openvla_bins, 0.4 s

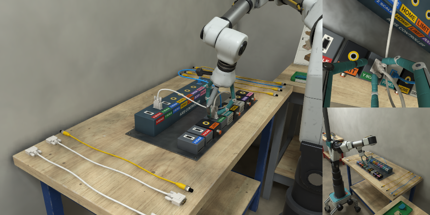R 196 13 1086, -7 71 70, 60 -53 60, 36, tips 0 -29 200, 23 8 199, -19 6 200. Base. Camera 532, 0 -91 -41

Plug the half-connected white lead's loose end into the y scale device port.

128 128 128 128 128 128 30 128 128 128 128 128 128 128 128 128 128 128 128
